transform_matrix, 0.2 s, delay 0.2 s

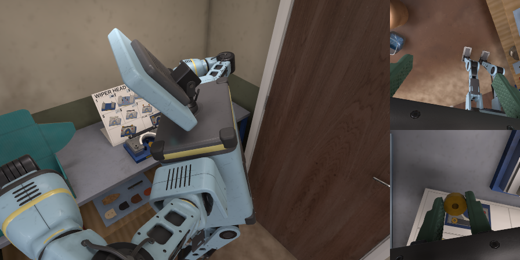R 197 -489 992, 0 0 -100, 38 93 0, 29. L 384 340 1184, 0 0 -100, 0 -100 0, 110. Base. Camera 31 621 1770, 1 -77 -64, -100 -4 3
right matrix: -0.926 0.378 0.001 0.197 0.378 0.926 0.002 -0.489 0.000 0.002 -1.000 0.992; gripper: 0.029
left matrix: 1.000 0.000 -0.001 0.384 0.000 -1.000 0.001 0.340 -0.001 -0.001 -1.000 1.184; gripper: 0.110
base: 0.000 0.000 0.000

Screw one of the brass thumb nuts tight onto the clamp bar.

right matrix: -0.998 -0.064 0.002 0.257 -0.064 0.998 0.009 -0.418 -0.003 0.008 -1.000 0.994; gripper: 0.001
left matrix: 1.000 0.000 0.000 0.384 0.000 -1.000 0.000 0.340 0.000 0.000 -1.000 1.185
